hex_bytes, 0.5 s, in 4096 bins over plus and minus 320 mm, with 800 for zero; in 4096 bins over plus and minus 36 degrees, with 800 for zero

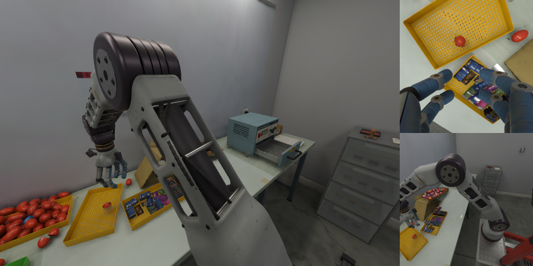R -356 414 482, 1 100 -1, 12 0 99, 40, tips 18 -28 147, 18 28 146, -18 28 146, -18 -28 147. Base. Camera 592, 0 38 92, 100 0 0

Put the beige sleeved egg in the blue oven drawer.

93E7FE99A807808397AF4800800800800800800800800800800800800800800800
